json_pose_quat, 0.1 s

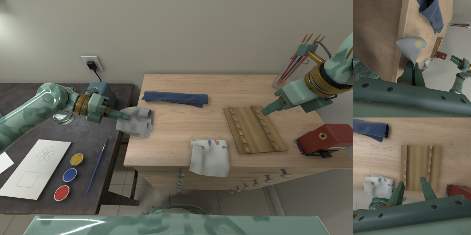R 415 -284 980, 24 10 -97, 34 -94 -1, 40. L 459 196 871, 0 -84 -54, 0 -54 84, 3. Base. Head 0 55. Camera 173 0 1281, 57 0 -82, 0 -100 0
{"right": {"position": [0.415, -0.284, 0.980], "rotation": [0.027, -0.977, -0.168, -0.127], "gripper": 0.040}, "left": {"position": [0.459, 0.196, 0.871], "rotation": [0.480, 0.877, -0.001, 0.002], "gripper": 0.003}, "base": [0.000, 0.000, 0.000], "head": [0.001, 0.958]}

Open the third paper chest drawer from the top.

{"left": {"position": [0.457, 0.189, 0.888], "rotation": [0.425, 0.905, -0.005, 0.000], "gripper": 0.004}}
